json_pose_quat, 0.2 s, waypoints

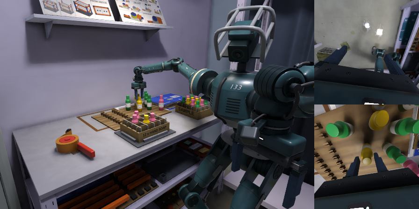R 235 -737 124, 0 0 -100, -97 -25 0, 42. L 426 406 239, 0 0 -100, 0 -100 0, 110. Base. Camera 774 610 512, -44 -85 -29, -89 46 0
{"right": {"position": [0.235, -0.737, 0.124], "rotation": [0.001, 0.792, -0.611, 0.000], "gripper": 0.042}, "left": {"position": [0.426, 0.406, 0.239], "rotation": [0.000, -1.000, -0.001, 0.000], "gripper": 0.110}, "base": [0.000, 0.000, 0.000]}

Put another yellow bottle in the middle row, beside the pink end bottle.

{"right": {"position": [0.235, -0.737, 0.120]}}
